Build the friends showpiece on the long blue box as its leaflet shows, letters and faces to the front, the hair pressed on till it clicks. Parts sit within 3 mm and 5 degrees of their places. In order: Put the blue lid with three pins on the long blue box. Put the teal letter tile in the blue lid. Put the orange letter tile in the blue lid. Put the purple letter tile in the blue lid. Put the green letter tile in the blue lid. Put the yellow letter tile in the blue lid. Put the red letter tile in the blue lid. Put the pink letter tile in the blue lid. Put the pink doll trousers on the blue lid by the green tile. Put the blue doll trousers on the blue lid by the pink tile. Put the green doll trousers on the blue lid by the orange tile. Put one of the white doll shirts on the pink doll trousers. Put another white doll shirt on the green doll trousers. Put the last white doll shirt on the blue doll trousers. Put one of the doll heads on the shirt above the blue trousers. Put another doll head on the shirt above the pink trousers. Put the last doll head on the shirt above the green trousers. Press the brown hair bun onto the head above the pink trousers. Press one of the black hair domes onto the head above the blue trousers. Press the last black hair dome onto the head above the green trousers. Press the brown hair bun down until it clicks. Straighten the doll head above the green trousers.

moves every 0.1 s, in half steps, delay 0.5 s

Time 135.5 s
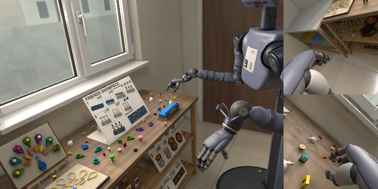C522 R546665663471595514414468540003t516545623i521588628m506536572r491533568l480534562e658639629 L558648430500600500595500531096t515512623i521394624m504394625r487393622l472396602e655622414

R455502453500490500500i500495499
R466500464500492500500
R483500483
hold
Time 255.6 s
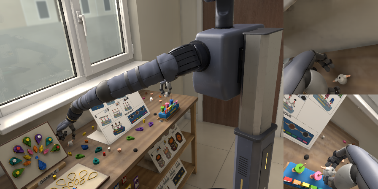C522 R529643598502600501426501567018t516531624i524563625m506565625r490543556l478542552e624593605 L383665523500600505600500496044t515483624i524423626m507424626r490460566l479461560e460582469

R502524500t500507498
R500510500t500509498
Rt501511497i499497499m500494498
Ri499496499
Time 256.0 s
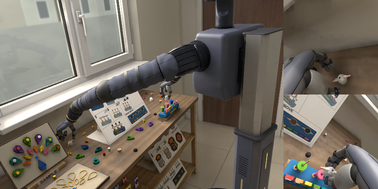C522 R529651598503600501425501566018t516531624i524562625m506564625r490543556l478542551e624596603 L383665523500600505600500496044t515483624i524423626m507424626r490460566l479461560e460582469

Rt501511497
Rt500506499i500498500m500497499
Rt500499500i501500500m499500500
Rt500498500i500502500m500502500
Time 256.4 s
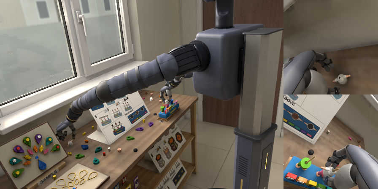C522 R529656598503600501425501566018t516530624i524562625m506564625r490543556l478542551e624598602 L383665523500600505600500496044t515483624i524423626m507424626r490460566l479461560e460582469

Rt500497500i500503500m500503500
Rt500497500i500504500m500504500
Rt500493500i500508500m500507500r500499502l500499501
Ri500507500m500505500r500497503l501497503
Rt500495500r500498506l500499504
Ri500503500m500501500r500499504l501499503
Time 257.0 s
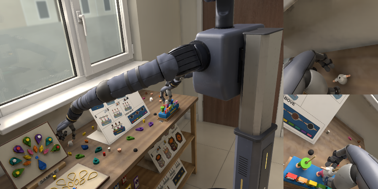C522 R529656598503600501425501566021t516528624i524564625m506566625r490543556l478542551e624599602 L383665523500600505600500496044t515483624i524423626m507424626r490460566l479461560e460582469

Rr500500503l501500506
R500490500r500500502
R500476500r500500502
R500458500r500500502e499478512 L502506502500496500500
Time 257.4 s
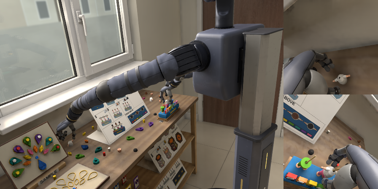C522 R529657598503600501425501566035t515522624i524571625m506572625r490541558l478540553e624599602 L383665523500600505600500496044t515483624i524423626m507424626r490460566l479461560e460582469

R500444500r500500502e499472516 L502516508500486500500
R500444500r500500502e499474514 L501528512500482500500
R500454500r500500502 L501536510500484500500
R500470500 L502538506500490500500
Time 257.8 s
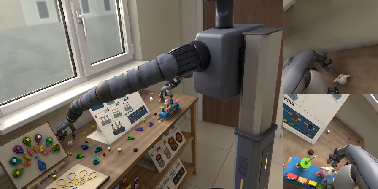C522 R529655598503600501425501566037t515521624i524573625m506573625r490540562l479539559e624598602 L383665523500600505600500496044t515483624i524423626m507424626r490460566l479461560e460582469

R502486500 L500534502
L500524498
L500512498
L500502500
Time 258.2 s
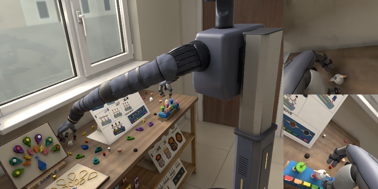C522 R529644598503600502425501566037t515521624i524573625m506573625r490540565l479539559e624594605 L383669525500600505600500505044t515483624i524423626m507424626r490460566l479461560e462585474

hold
Lm500499500
Lt500491500i500509500m500509500
Lt500487500i500513500m500512500
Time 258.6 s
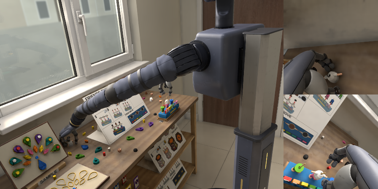C522 R529642598503600501425501566037t515521624i524573625m506573625r490540566l479540559e624592605 L383675525500600505600500508044t515483624i524423626m507424626r490460566l479461560e466590482

Lt500491500i500509500m500509500
Lt501495499i499503499m500502499l500500499
Lt501491497i499505498m499504498r500500497l500500498
Lt501486496i499507498m499507497l501500497
L500494500r500500497
